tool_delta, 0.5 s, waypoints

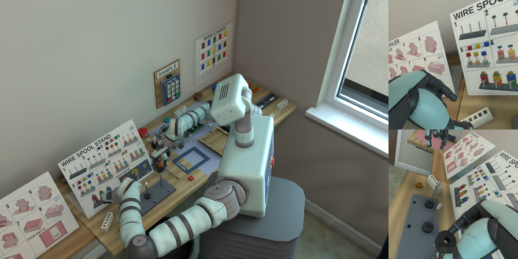R -151 1309 1195, 8 95 -30, -97 0 -26, 15, tips 13 20 104, 12 56 105, 6 38 53. L -317 1265 977, 2 95 31, 100 0 -9, 24, tips 12 -14 105, 13 -65 106, 5 -36 62. Base. Camera 1441, 0 67 74, 100 0 0

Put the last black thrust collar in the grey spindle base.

R485500547500500500485t501511497i502490497m500500500 L500500500500500500499t500500500m500500500 B500500500
